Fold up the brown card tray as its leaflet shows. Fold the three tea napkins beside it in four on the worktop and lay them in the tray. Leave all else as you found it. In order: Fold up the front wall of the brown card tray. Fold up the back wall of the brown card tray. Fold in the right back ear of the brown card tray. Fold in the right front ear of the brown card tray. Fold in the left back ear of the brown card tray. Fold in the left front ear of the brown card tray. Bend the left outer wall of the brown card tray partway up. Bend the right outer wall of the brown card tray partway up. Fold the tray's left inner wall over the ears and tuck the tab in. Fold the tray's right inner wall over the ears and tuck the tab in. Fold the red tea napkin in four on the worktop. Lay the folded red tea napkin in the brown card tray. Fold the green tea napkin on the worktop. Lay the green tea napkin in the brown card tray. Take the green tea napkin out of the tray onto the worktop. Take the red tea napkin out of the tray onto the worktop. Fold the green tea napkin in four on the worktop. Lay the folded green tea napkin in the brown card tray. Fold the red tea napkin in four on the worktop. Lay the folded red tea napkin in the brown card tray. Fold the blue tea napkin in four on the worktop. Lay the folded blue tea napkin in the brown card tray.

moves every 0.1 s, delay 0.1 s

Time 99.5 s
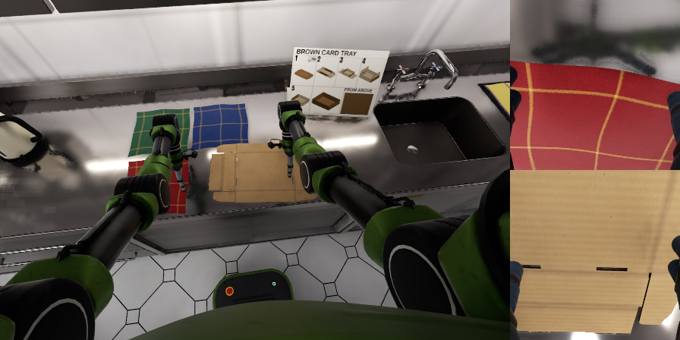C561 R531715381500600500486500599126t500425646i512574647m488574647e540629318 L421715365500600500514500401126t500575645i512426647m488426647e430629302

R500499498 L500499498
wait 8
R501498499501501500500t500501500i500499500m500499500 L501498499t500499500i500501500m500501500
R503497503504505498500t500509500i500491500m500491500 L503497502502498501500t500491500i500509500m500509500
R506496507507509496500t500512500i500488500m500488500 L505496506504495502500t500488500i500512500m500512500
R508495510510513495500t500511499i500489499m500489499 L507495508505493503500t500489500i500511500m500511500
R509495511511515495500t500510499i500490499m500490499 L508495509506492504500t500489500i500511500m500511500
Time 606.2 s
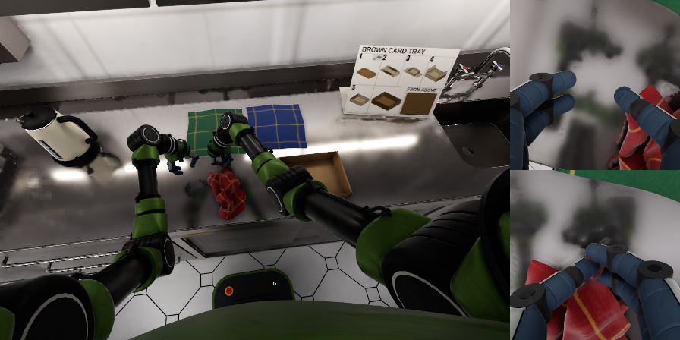C561 R469712376501600500592499538000t500495645i512501646m488505648e525634308 L434701364500600500589500545034t500526646i512475647m488475646e438651272

R511485499 L513500500500498500500
R514487499500502500500 L514500501
R517488499 L515500501500498500500
R521489498500502500500 L516499500
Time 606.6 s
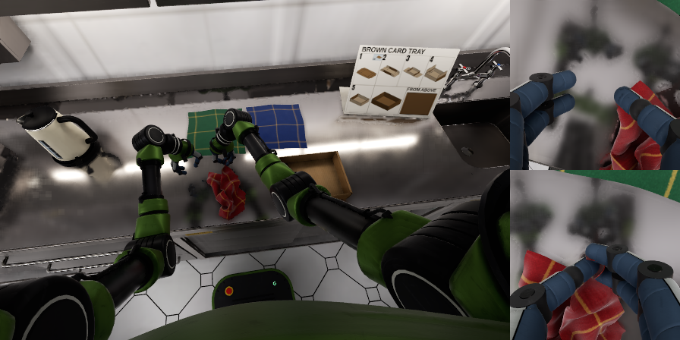C561 R471708376500600500593500536000t500495645i512501646m488505648e528637306 L437701365500600500589500547034t500526646i512475647m488475646e439651272

R525490497500502500500 L517499500500498500500
R527490497500503500500 L517499500
R528492496 L517500501500498500500
R528493496500502500500 L517500501500498500500
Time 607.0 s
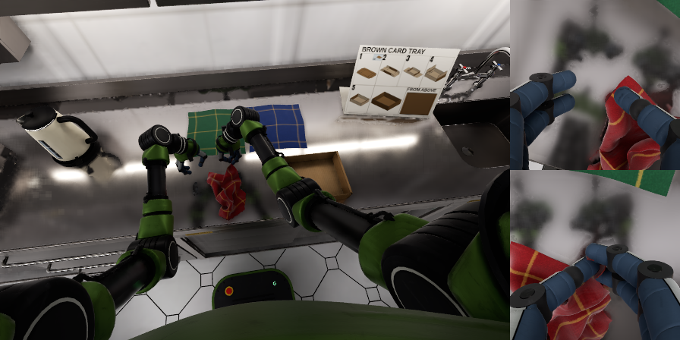C561 R478705375500600500594500534000t500495645i512501646m488505647e532640303 L442701365500600500588500548034t500526646i512475647m488475646e440651271

R527496496500502499500 L516500501
R526497496500502499500 L515500500500498500500
R524499496500503499500 L514500500
R521499496 L513500500500498500500
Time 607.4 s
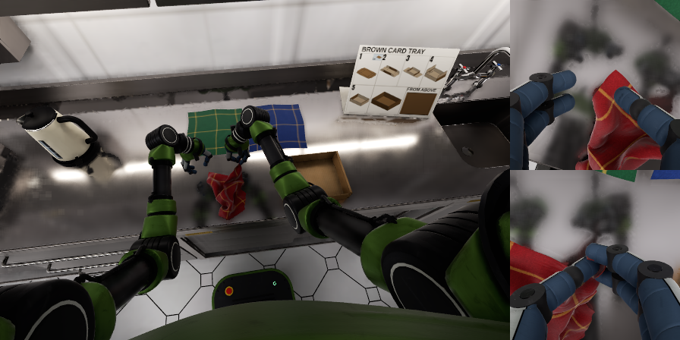C561 R486703375500600500595500532000t500495645i512501646m488505647e536644300 L447701366500600500587500550034t500526646i512475647m488475646e442651271

R519500496500502500500 L512500500
R517499497500502500500 L511500500
R516499497 L510500500501499501500
R514499497500502500500 L509500500
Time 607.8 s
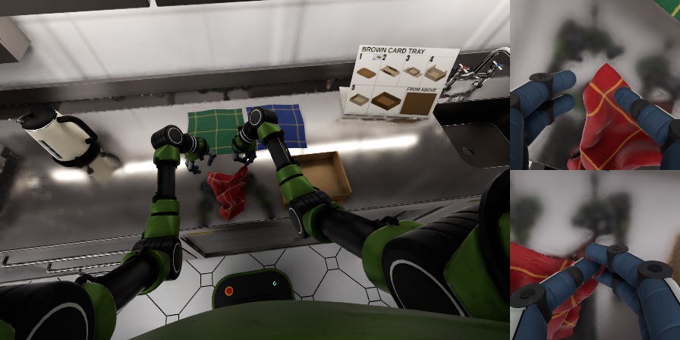C561 R493703374500600500595500530000t500495645i512501646m488505647e539646297 L451701366500600499586500551034t500526646i512475647m488475646e443651271

R510499498
L504499499500499500500
hold
hold
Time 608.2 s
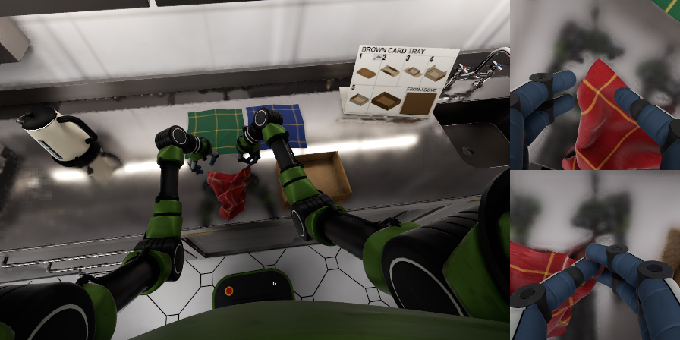C561 R496703373500600500596500528000t500495645i512501646m488505647e541647296 L453702366499600500585501552034t500526646i512475647m488475646e443652271

L500499499
hold
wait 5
L502502498500499500500
L504504498500497500500
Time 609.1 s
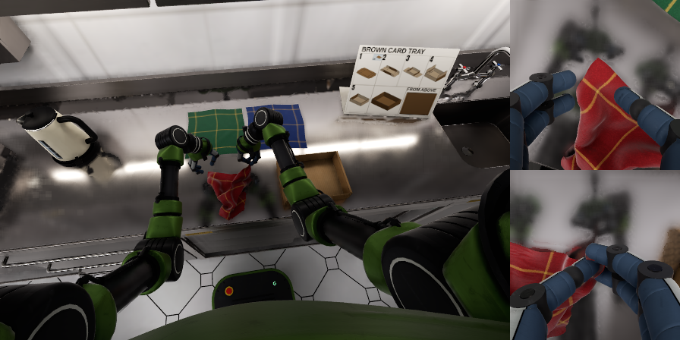C561 R496703373500600500596500528000t500495645i512501646m488505647e541647296 L453701366499600500585501552034t500526646i512475647m488475646e443652271

L506507497500495500500
L506509497500493500500
L507512496500493500500
L506514496500492500500
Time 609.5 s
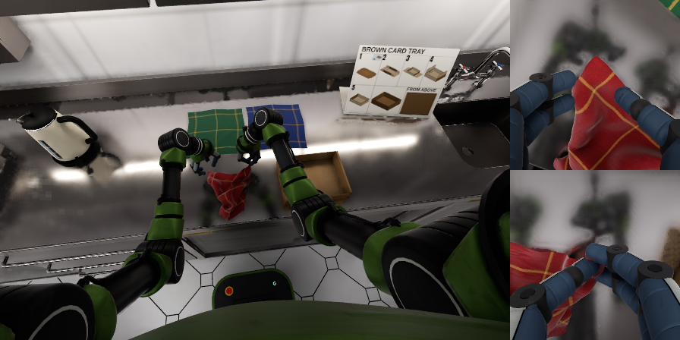C561 R496703373500600500596500528000t500495645i512501646m488505647e541647296 L455704366500600499582501557034t500526646i512475647m488475646e444652270

L506517496500492500500
L505518497500493500500
L505518497500494500500
L503518498501495500500
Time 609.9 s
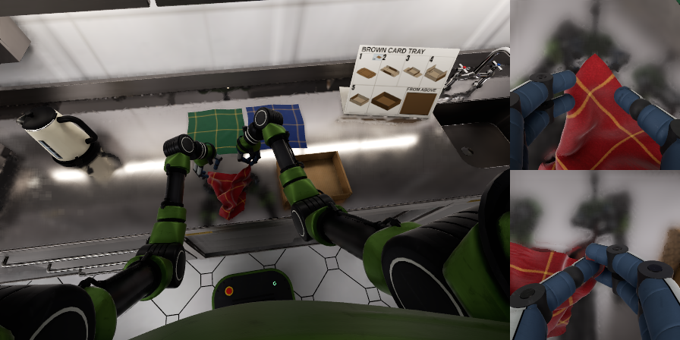C561 R496703373500600500596500528000t500495645i512501646m488505647e541647296 L456709365500600499577501563034t500526646i512475647m488475646e445653268

L502516498501496500500
L501514498501497500500
L501510498500498500500
hold
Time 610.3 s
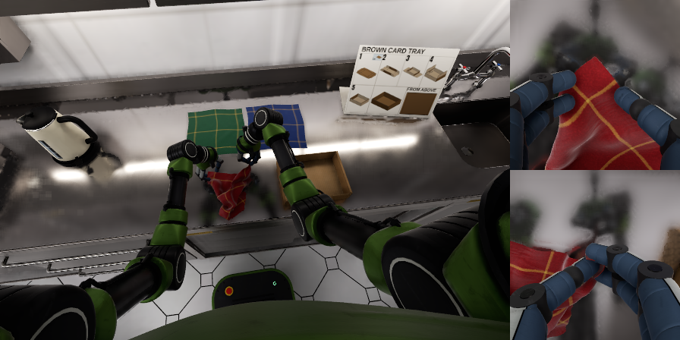C561 R496703373500600500596500528000t500495645i512501646m488505647e541647296 L457714365500600500575500567034t500526646i512475647m488475646e445653267

hold
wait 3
L500500499
L500501499
L500502499
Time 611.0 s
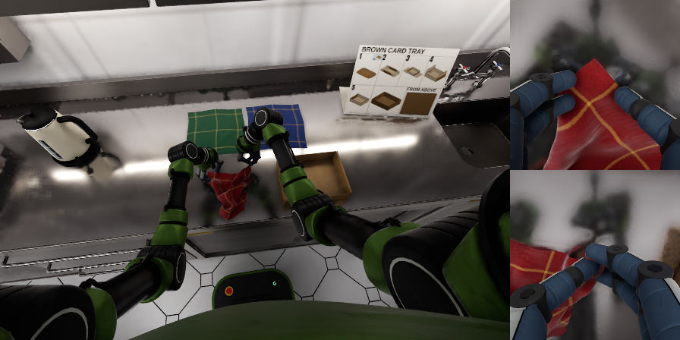C561 R496703373500600500596500528000t500495645i512501646m488505647e541647296 L457715365500600499574501567034t500526646i512475647m488475646e445653267

L500503500
L500503499
L500503499
hold
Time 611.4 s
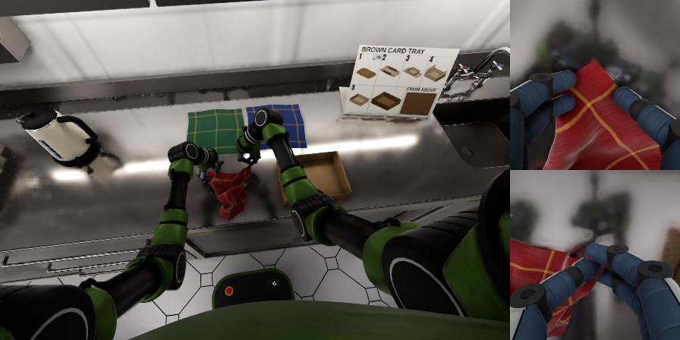C561 R496703373500600500596500528000t500495645i512501646m488505647e540647296 L457716365500600500574500567033t500525645i512475647m488475646e445653267

hold
Lt500496500i500505500m500504500
L500502499
Lt500496500i500505500m500504500
Lt500496500i500505500m500504500
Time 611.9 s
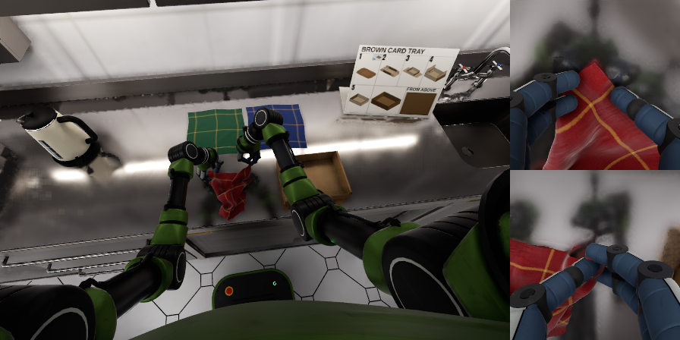C561 R496703374500600500596500528000t500495645i512501646m488505647e540647296 L457716365500600500574500567028t500523645i512478647m488477646e445653267

L500501498t500496500i500505500m500504500
Lt500496501i500505500m500504501
L500502498t500497501i500505500m500504501
Lt500496500i500505500m500504500
